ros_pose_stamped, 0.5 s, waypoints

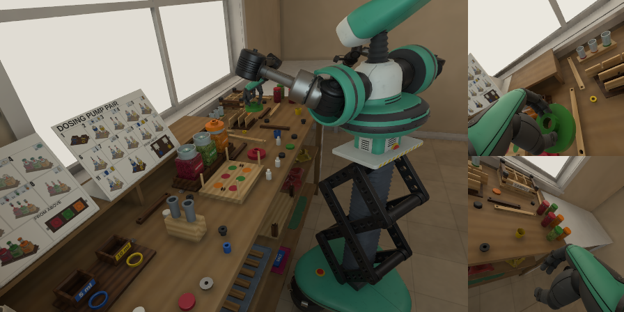R 460 -327 208, 0 -1 -100, 98 -18 0, 32, tips 16 23 125, 23 70 126, 6 70 126, -10 40 66, -22 39 60. L 545 172 220, 0 0 -100, -63 -77 0, 30, tips 15 -23 124, 24 -68 125, 6 -68 125, -10 -42 56, -22 -42 51. Base. Camera -582 908 670, 78 -41 -48, -51 -85 -10
right_pose: {position: {x: 0.4605, y: -0.3273, z: 0.2078}, orientation: {x: 0.767, y: 0.641, z: -0.004, w: 0.001}}
right_gripper: {position: 0.0318}
right_thumb: {thumb_x: 0.0156, thumb_y: 0.0233, thumb_z: 0.1249}
right_index: {index_x: 0.0233, index_y: 0.0697, index_z: 0.1256}
right_middle: {middle_x: 0.0064, middle_y: 0.0704, middle_z: 0.1258}
right_ring: {ring_x: -0.0099, ring_y: 0.0402, ring_z: 0.0658}
right_little: {little_x: -0.0216, little_y: 0.0394, little_z: 0.0597}
left_pose: {position: {x: 0.5451, y: 0.1720, z: 0.2203}, orientation: {x: -0.942, y: 0.336, z: 0.003, w: 0.001}}
left_gripper: {position: 0.0304}
left_thumb: {thumb_x: 0.0154, thumb_y: -0.0228, thumb_z: 0.1242}
left_index: {index_x: 0.0236, index_y: -0.0683, index_z: 0.1253}
left_middle: {middle_x: 0.0057, middle_y: -0.0680, middle_z: 0.1255}
left_ring: {ring_x: -0.0105, ring_y: -0.0420, ring_z: 0.0558}
left_little: {little_x: -0.0220, little_y: -0.0417, little_z: 0.0505}
base: {forward: 0.0000, left: 0.0000, turn_left: 0.000}

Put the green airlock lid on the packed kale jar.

right_pose: {position: {x: 0.4606, y: -0.3265, z: 0.2081}, orientation: {x: 0.767, y: 0.641, z: -0.004, w: 0.002}}
right_gripper: {position: 0.0317}
right_thumb: {thumb_x: 0.0157, thumb_y: 0.0235, thumb_z: 0.1250}
right_ring: {ring_x: -0.0100, ring_y: 0.0402, ring_z: 0.0657}
right_little: {little_x: -0.0214, little_y: 0.0392, little_z: 0.0592}
left_pose: {position: {x: 0.5452, y: 0.1727, z: 0.2202}, orientation: {x: -0.942, y: 0.336, z: 0.003, w: 0.000}}
left_gripper: {position: 0.0154}
left_thumb: {thumb_x: 0.0173, thumb_y: -0.0444, thumb_z: 0.1183}
left_index: {index_x: 0.0225, index_y: -0.0583, index_z: 0.1230}
left_middle: {middle_x: 0.0054, middle_y: -0.0563, middle_z: 0.1214}
left_ring: {ring_x: -0.0107, ring_y: -0.0423, ring_z: 0.0557}
left_little: {little_x: -0.0215, little_y: -0.0417, little_z: 0.0504}
base: {forward: -0.0611, left: 0.0904, turn_left: -0.067}
